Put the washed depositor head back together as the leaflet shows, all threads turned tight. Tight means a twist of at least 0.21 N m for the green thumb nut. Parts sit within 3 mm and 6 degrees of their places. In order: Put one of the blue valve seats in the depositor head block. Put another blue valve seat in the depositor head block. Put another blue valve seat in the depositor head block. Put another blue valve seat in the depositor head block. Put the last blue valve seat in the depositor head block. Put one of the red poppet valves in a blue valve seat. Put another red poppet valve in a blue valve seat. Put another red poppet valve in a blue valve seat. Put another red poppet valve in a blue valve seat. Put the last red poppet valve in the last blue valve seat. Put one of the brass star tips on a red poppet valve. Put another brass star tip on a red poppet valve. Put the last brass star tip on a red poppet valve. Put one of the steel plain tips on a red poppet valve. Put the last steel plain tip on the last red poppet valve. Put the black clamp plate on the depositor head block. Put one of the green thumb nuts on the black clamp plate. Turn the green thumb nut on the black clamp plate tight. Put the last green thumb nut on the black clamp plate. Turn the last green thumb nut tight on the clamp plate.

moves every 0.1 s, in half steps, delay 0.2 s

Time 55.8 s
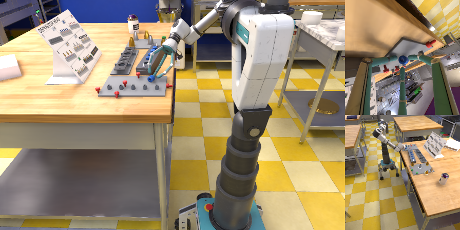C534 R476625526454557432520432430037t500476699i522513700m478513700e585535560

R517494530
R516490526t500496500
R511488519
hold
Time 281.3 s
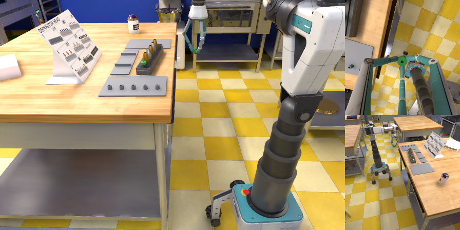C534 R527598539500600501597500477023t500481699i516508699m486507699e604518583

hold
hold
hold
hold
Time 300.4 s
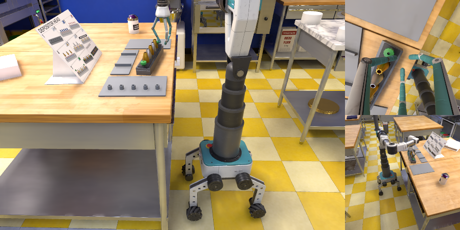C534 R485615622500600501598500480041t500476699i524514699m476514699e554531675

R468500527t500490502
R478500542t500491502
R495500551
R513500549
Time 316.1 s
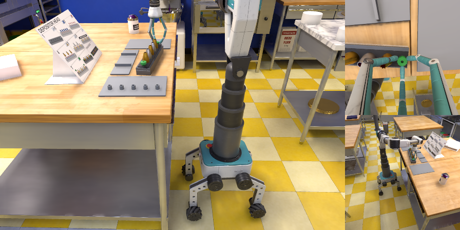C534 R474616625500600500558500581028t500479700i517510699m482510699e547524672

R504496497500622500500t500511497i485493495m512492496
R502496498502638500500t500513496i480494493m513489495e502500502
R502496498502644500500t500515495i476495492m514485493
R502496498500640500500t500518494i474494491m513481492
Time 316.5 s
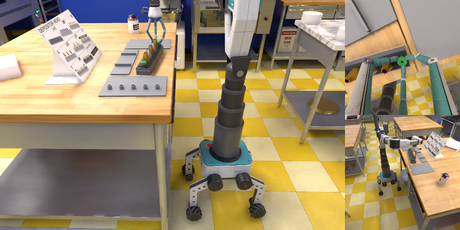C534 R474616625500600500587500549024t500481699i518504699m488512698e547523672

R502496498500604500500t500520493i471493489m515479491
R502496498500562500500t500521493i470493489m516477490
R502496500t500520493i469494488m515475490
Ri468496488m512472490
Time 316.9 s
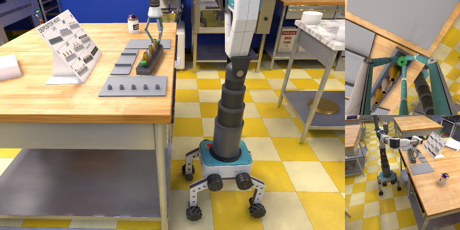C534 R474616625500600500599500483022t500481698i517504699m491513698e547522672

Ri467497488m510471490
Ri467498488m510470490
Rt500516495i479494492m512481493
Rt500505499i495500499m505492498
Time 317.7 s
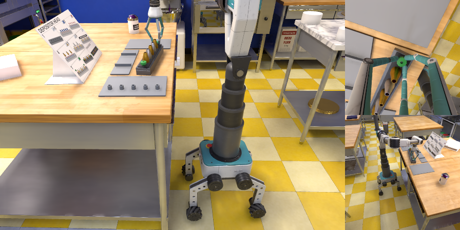C534 R474616626500600500598500478025t500479699i517504699m489515699e547522672

R502498498500362500500t500497500i504502500m497502500
R502498498500356500500t500498500i503501500m498501500
R502498498500362500500t500502501i496503501m497493501e505524507
R502498498500398500500
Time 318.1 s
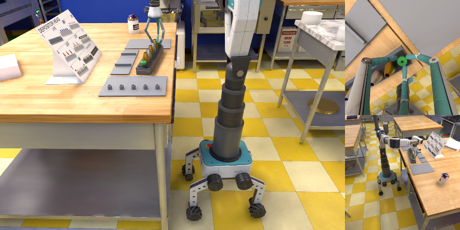C534 R474616625500600500592500539032t500476699i521507699m487516698e547522672

R502498498500440500500t500504500i494501500m500494501
Rt500505500i494498500m499499500
R502496498500498502500t500505500i499500500
R502498498500542502500t500504499i494496498m506497498
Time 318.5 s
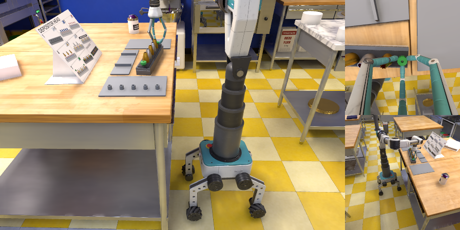C534 R474616625501600500560500580027t500479700i517510700m484509700e547524672

R502498498500586500500t500511495i484490493m517490494
R502498498500622500500t500519492i474484488m526485489
R500496498500638500500t500522492i470485487m525482488
R500496500502646500500i468489487m521479489
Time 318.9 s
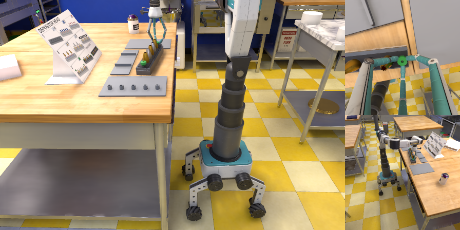C534 R474616625500600500577500564023t500481699i517507699m487511699e547525673

R499496504502642500500t500521493i466494487m516477490e504498501
R502496502500604500500t500517494i470500490m512476492
R504496497500562500500t500519493i469504490m513470490
Rt500520493i468507490m511465489
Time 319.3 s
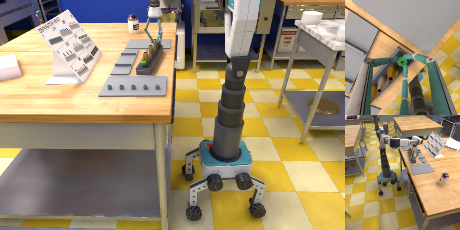C534 R474616625500600500600500494022t500482698i516498698m493516698e547522672

Rt501520493i471510491m512462488
R503494492t501520493i472512491
Rt501520493i473513492
Rt501515495i481505494m514474491
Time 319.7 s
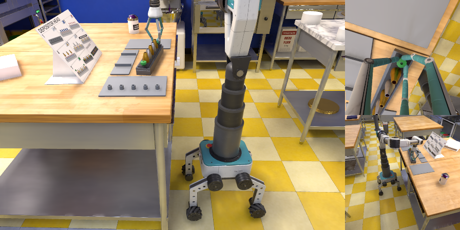C534 R474616626501600500597499476020t500483698i512496697m492517698e547522672

Rt500505499i493502499m504491498
R503490492t500499500i500501500m499500500
R503476492t500499500i500501500m498500500
R503454492t500499499i500502499m497500500
R503428493t500499499i500502499m497500500
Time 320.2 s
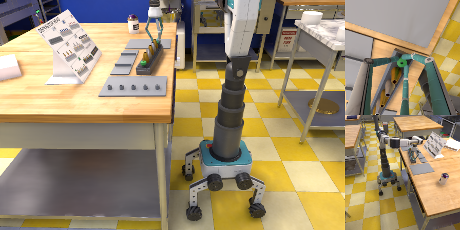C534 R474616626501600500597499475024t500481698i515495698m492518698e547522672

R505406495t500498500i500502499m498501500
R513388492t500491502i510511502m489501501
R526376484t500485502i514516502m484501501
R544380471t500482501i517517502m481502501
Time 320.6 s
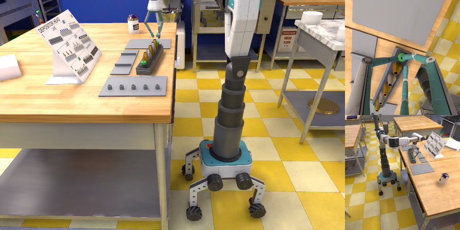C534 R474605625500600500597500475027t500479698i516498697m488519698e549520672

R559390463t500482500i515514501m482505500
R563414460t500488500i511510500m487504500
R559436463t500495500
R543462473m497501500e515516508
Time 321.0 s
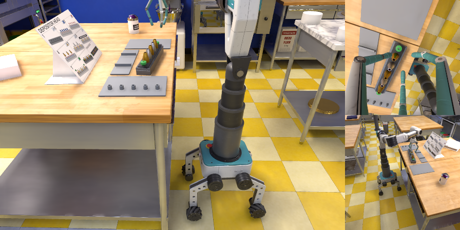C534 R481587621500600500597500476072t500455699i536519700m465522699e553517672

Rt500501500i501501500e507518507
R511492492m499500500
hold
hold
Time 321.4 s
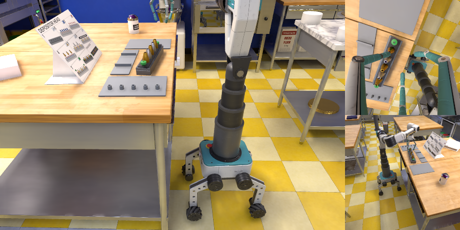C534 R487581617500600500597500476080t500453699i540523699m460523699e556517672

hold
hold
hold
R501498496
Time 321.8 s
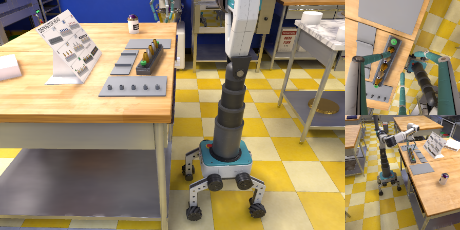C534 R487581617500600500597500476079t500454699i540523699m460523699e556517672

hold
hold
hold
hold
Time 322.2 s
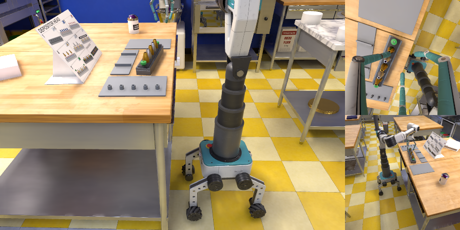C534 R487581617500600500597500476079t500454699i540523699m460523699e556517672

done
